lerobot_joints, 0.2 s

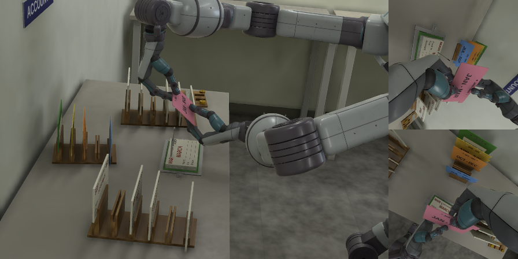R joints 116 22 -77 67 88 -105 46, 801 -56 216, -70 0 -71, 71 -1 -70, 1, tips 16 47 153, 29 67 155, 5 69 154. L joints 109 32 -114 119 -23 -71 -95, 735 -63 157, 72 -54 44, -59 -13 80, 0, tips 23 -50 153, 32 -66 154, 6 -65 154. Torso joints 407. Base. Camera 710 1671 907, 1 -91 -42, -100 -5 8
{"right_j1.pos": 116.4, "right_j2.pos": 21.6, "right_j3.pos": -77.5, "right_j4.pos": 66.7, "right_j5.pos": 88.1, "right_j6.pos": -104.6, "right_j7.pos": 45.7, "right_grip.pos": 0, "right_thumb_x.pos": 16.4, "right_thumb_y.pos": 47.3, "right_thumb_z.pos": 153.1, "right_index_x.pos": 29.1, "right_index_y.pos": 67.5, "right_index_z.pos": 154.7, "right_middle_x.pos": 4.7, "right_middle_y.pos": 69.0, "right_middle_z.pos": 154.3, "left_j1.pos": 108.5, "left_j2.pos": 31.7, "left_j3.pos": -113.7, "left_j4.pos": 118.8, "left_j5.pos": -22.7, "left_j6.pos": -70.8, "left_j7.pos": -95.4, "left_grip.pos": 0, "left_thumb_x.pos": 23.0, "left_thumb_y.pos": -49.7, "left_thumb_z.pos": 152.7, "left_index_x.pos": 32.1, "left_index_y.pos": -65.5, "left_index_z.pos": 153.6, "left_middle_x.pos": 6.2, "left_middle_y.pos": -65.2, "left_middle_z.pos": 154.0, "t1.pos": 406.6, "forward.pos": 0.0, "left.pos": 0.0, "turn_left.pos": 0.0}

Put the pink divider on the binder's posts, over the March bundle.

{"right_j1.pos": 116.7, "right_j2.pos": 24.3, "right_j3.pos": -77.0, "right_j4.pos": 70.0, "right_j5.pos": 86.4, "right_j6.pos": -102.7, "right_j7.pos": 45.3, "right_grip.pos": 11, "right_thumb_x.pos": 19.4, "right_thumb_y.pos": 39.3, "right_thumb_z.pos": 153.1, "right_index_x.pos": 31.1, "right_index_y.pos": 75.5, "right_index_z.pos": 154.7, "right_middle_x.pos": 5.7, "right_middle_y.pos": 78.0, "right_middle_z.pos": 154.3, "left_j1.pos": 108.7, "left_j2.pos": 32.3, "left_j3.pos": -113.4, "left_j4.pos": 120.5, "left_j5.pos": -18.6, "left_j6.pos": -69.8, "left_j7.pos": -95.8, "left_grip.pos": 0, "left_thumb_x.pos": 26.7, "left_thumb_y.pos": -85.4, "left_thumb_z.pos": 135.2, "left_index_x.pos": 28.6, "left_index_y.pos": -44.4, "left_index_z.pos": 143.1, "left_middle_x.pos": 6.9, "left_middle_y.pos": -52.6, "left_middle_z.pos": 147.2, "t1.pos": 406.7, "forward.pos": 0.0, "left.pos": 0.1, "turn_left.pos": 0.0}
